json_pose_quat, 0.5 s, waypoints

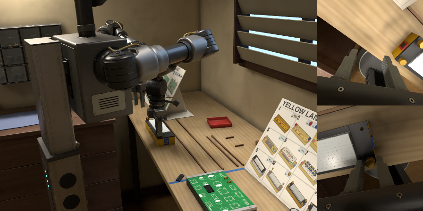R 321 2 840, 0 0 -100, -23 -97 0, 24. L 369 303 882, 0 0 -100, 21 -98 0, 47. Base. Camera -287 -1177 1415, 44 84 -32, 88 -48 -6
{"right": {"position": [0.321, 0.002, 0.840], "rotation": [0.000, 0.993, -0.116, -0.001], "gripper": 0.024}, "left": {"position": [0.369, 0.303, 0.882], "rotation": [0.001, -0.995, -0.104, 0.000], "gripper": 0.047}, "base": [0.000, 0.000, 0.000]}

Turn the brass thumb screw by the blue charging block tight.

{"right": {"position": [0.321, 0.002, 0.839], "rotation": [-0.001, 0.880, 0.475, 0.001]}, "left": {"position": [0.369, 0.303, 0.881], "rotation": [-0.002, -0.995, -0.103, -0.001]}, "base": [0.000, 0.000, -0.001]}
